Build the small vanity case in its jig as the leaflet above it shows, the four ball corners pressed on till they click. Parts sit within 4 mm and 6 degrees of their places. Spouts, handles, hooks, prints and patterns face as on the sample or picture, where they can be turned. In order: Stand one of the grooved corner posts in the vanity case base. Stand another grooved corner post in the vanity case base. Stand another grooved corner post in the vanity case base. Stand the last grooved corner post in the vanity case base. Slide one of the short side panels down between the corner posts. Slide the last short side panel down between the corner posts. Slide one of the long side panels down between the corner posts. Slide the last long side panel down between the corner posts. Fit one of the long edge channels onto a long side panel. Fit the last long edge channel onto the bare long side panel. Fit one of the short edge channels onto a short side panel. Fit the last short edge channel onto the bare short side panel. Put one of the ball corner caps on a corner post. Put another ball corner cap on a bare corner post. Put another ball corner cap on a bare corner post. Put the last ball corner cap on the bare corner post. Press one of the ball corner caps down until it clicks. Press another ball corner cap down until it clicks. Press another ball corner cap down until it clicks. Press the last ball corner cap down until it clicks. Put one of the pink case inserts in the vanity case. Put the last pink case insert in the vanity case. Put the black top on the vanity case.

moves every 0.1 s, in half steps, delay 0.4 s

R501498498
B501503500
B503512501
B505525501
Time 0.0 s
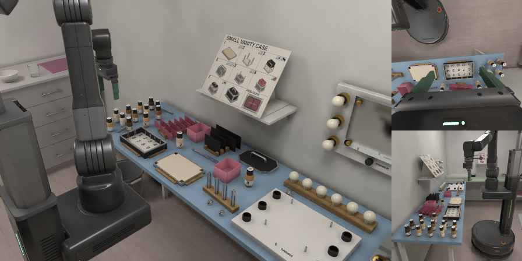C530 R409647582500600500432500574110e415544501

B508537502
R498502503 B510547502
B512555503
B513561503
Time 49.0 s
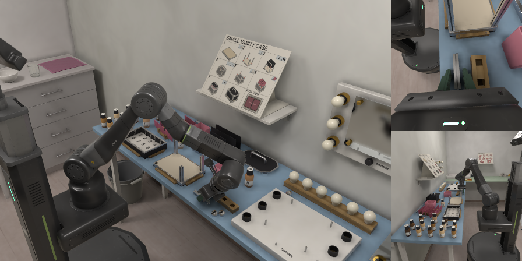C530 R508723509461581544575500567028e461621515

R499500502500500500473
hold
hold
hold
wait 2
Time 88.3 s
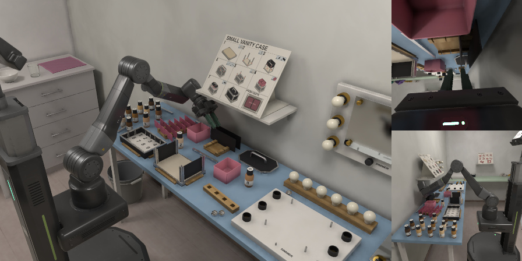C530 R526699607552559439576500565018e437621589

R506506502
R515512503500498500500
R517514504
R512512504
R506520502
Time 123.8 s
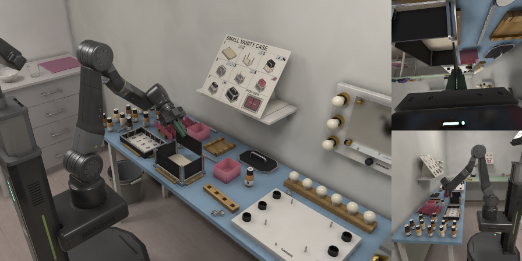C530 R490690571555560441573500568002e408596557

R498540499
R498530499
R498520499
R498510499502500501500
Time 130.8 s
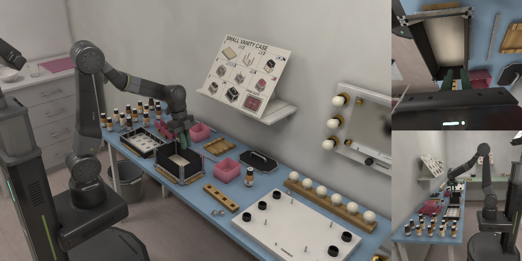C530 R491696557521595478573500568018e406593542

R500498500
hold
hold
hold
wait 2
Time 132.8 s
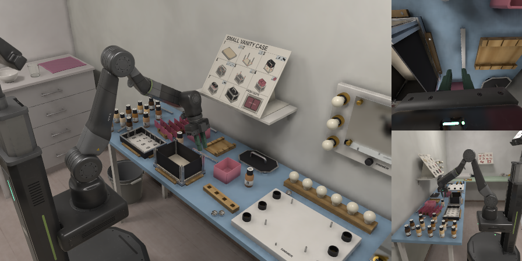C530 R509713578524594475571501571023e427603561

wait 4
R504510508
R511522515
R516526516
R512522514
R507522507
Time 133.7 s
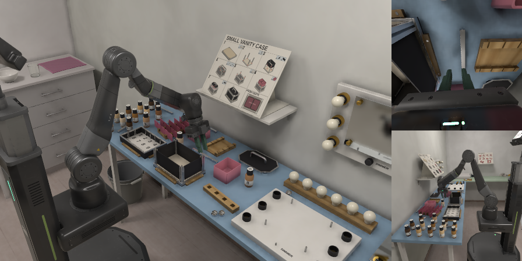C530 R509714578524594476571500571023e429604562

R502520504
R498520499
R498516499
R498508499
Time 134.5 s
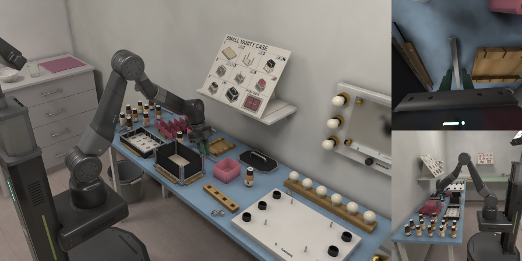C530 R513723582524594476571500571023e435609567

hold
hold
hold
hold
hold
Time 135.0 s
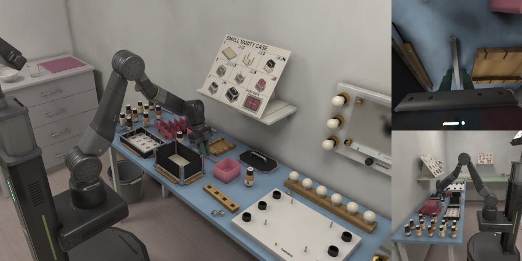C530 R513724581524594476571500571023e435609567

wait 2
R498482499
R495464497
R481450485
R469442471
R459430461
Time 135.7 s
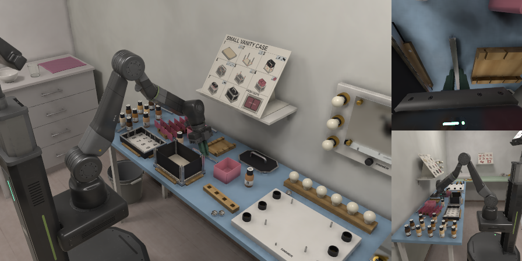C530 R513724581524594476571500571010e435609567

R454422458
R450420456
R449424455
R449446457500504500500
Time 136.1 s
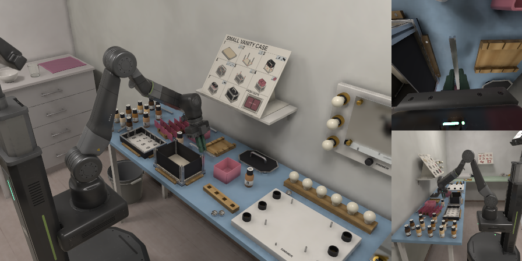C530 R508713577524594476570500571010e429604562

R453472462498508499500
R472502478
R489520492
R498520499
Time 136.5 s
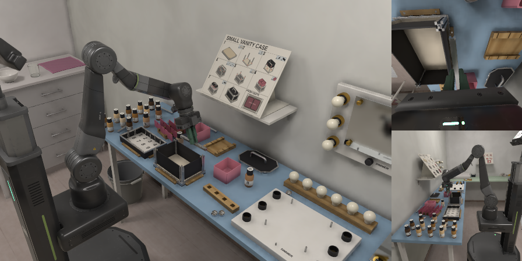C530 R498697568524594476571500571010e414596550

R498506499502502501500
R498500499
R500498500500500500500
R502500501
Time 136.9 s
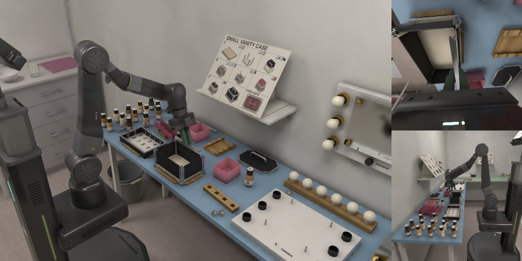C530 R493698564524594475573500568010e408594546

R505504506497500498500
R509508511495500494500
R506510509
R500510503
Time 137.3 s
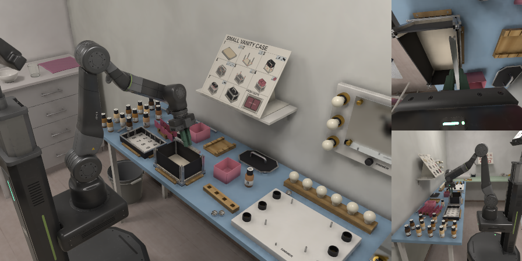C530 R493698564523594475573500568010e409594546

R497508500
R496504502
R496504502
R497506500502500504500
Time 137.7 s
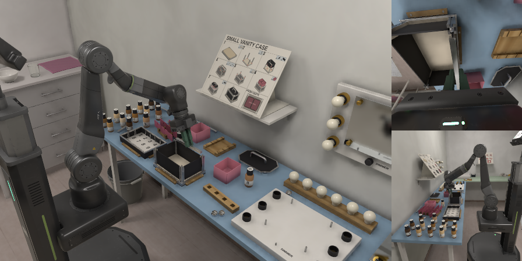C530 R494700566526593472573500568010e411595549

R501508498504500505500
R501508498
R498504499502500501500
hold
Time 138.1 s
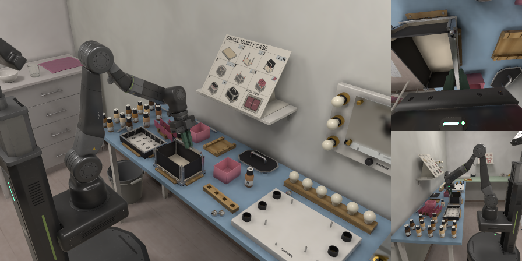C530 R494702566526593473573500568010e411595549

hold
hold
R500502500500500500513
R500506500
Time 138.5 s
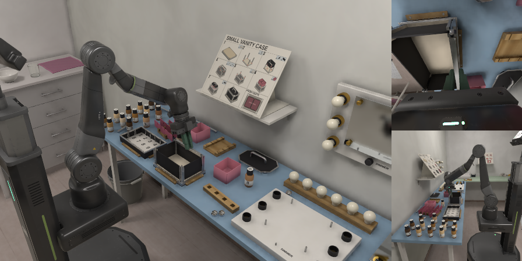C530 R494703566523594474573500568010e412595549

hold
hold
hold
hold
hold
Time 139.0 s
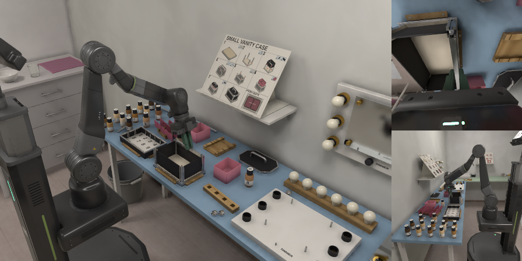C530 R494704566523594474573500568010e413596550

hold
R498478499
R497460505
R487452530
R478460560
R469472586
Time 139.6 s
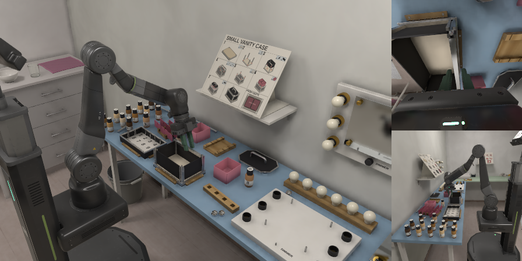C530 R494704566523594474573501568023e413596550

R466486598
R468494605
R476498608503500500500
R498502611512500501500
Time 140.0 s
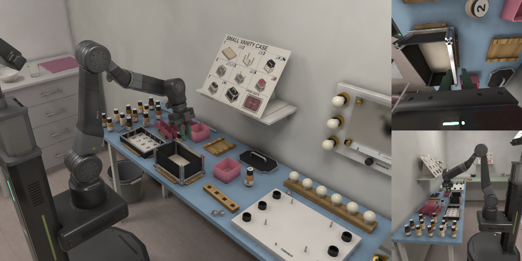C530 R491695575523594474573500568023e409594549

R521502610520500502500
R541502606526498501500
R552502604530498499500
R558504602534496500500
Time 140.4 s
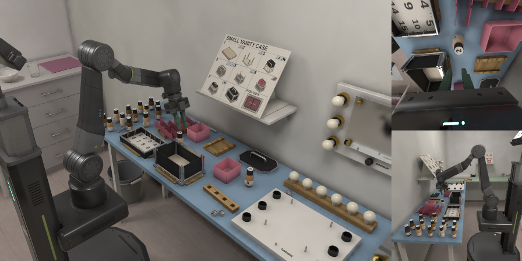C530 R485694597524594475573499568023e409596557

R561506601536496501500
R561514598539494500500
R557524596537494499500
R550540581523496499500
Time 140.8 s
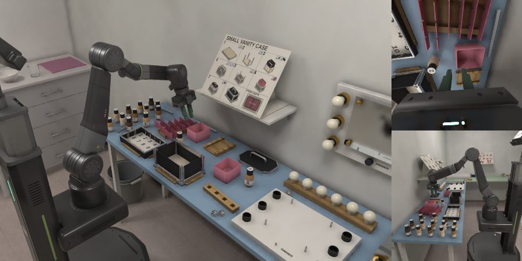C530 R493694618523597491573489568023e416601567

R543552564
R527552538
R511540515
R503520502
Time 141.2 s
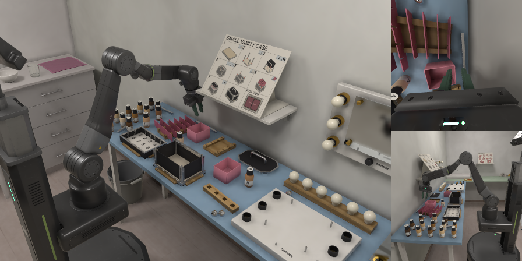C530 R505698639522596517571472565023e425607575

hold
hold
hold
hold
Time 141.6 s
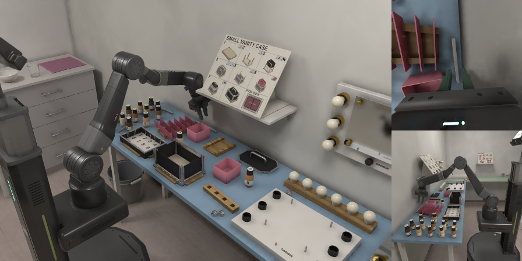C530 R511709649523595520570470565023e432615584

R500498497
hold
R500498497
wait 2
R502510501500500497500
R505524503497500493500
R508536506497502491500
R510538507496502488500
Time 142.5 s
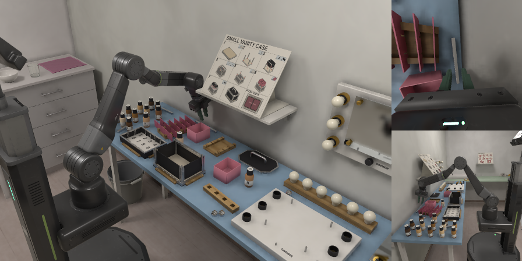C530 R511709649523595520570470565023e432615584

R507532507497502491500
R504526505497502493500
R504520501
R501520498
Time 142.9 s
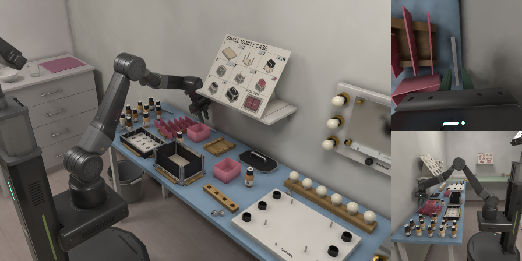C530 R513714649527595518569468565023e433617586

R501520498
R498516499
R498508499
hold
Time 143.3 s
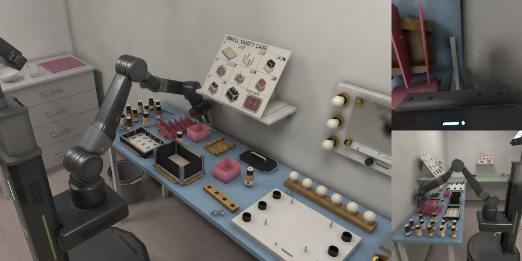C530 R514720651532593516568466565023e434620589

hold
R498502499500500500477
hold
hold
hold
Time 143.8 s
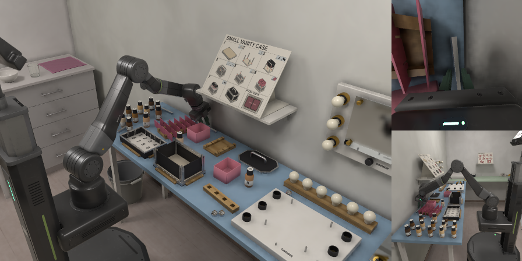C530 R514723651532593516568465564023e435621590

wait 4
R500482497
R500462497
R496434495
R492418490
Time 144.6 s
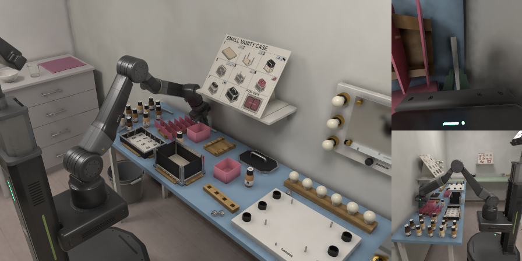C530 R514723651532593516568465565011e435621590

R482408477
R470408462
R456420445
R446438431
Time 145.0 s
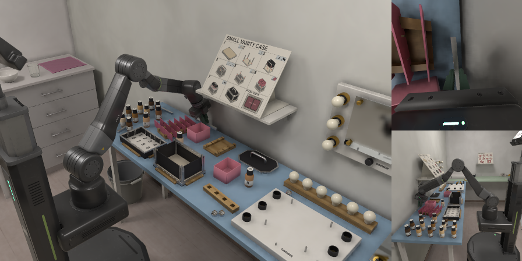C530 R514716650532593516568466565010e433619588

R440458422
R436474417
R435488411
R438494408
